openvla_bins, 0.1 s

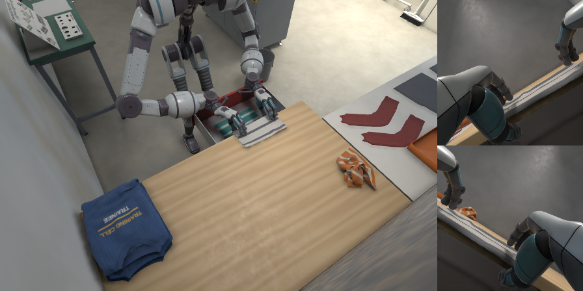R 115 -76 1464, 47 86 19, 39 -1 -92, 56, tips 21 20 153, 30 96 155, 6 96 154. L 283 -164 1521, 33 93 14, -27 -5 96, 56, tips 21 -20 153, 30 -97 154, 6 -96 155. Base. Camera 1971, 0 -56 -83

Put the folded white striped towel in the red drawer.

129 128 125 128 128 128 119 128 128 128 128 128 128 128 128 128 129 128 125 128 128 128 120 128 128 128 128 128 128 128 128 128 128 128 128
